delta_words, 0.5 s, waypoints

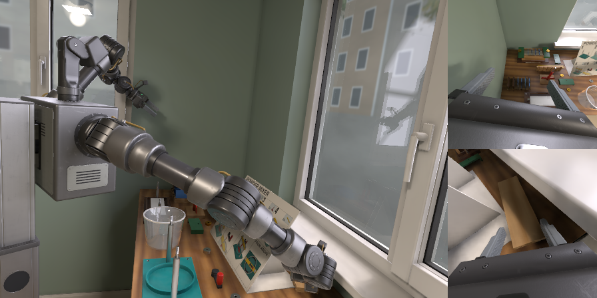R 319 541 870, 12 61 78, 99 1 -16, 72. L -358 94 1576, 78 59 21, 12 18 -98, 110. Base. Camera 580, 2 16 99, 100 -10 0

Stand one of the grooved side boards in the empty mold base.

R left 4 up 1 away 8 tipnear 1 ccw 3 open 20 L right 0 B500500500
